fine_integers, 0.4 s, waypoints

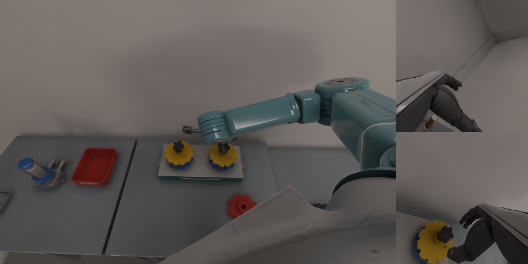R 367 -300 1032, -6 -10 -99, 49 -87 6, 59, tips 14 10 124, 21 84 125, 5 84 126. L 364 375 1142, 92 -36 13, -31 -90 -29, 96, tips 15 12 123, 21 -106 124, 4 -106 125. Base. Head -28 51. Camera 89 -36 1547, 56 -30 -78, -47 -88 0
36727,-29961,103216,29610,7692,-1198,5921,1421,966,12410,2111,8403,12479,456,8370,12566,36424,37537,114163,19193,-6687,23223,9600,1513,1193,12311,2122,-10562,12426,406,-10615,12531,0,0,0,-4901,8902

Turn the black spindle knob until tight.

34727,-29461,104716,23785,13759,-770,5888,1434,918,12412,2133,8339,12509,465,8340,12565,36389,37550,114273,19193,-6689,23222,9600,1512,1192,12312,2123,-10560,12426,406,-10613,12531,-50,-40,-2,-4820,8902
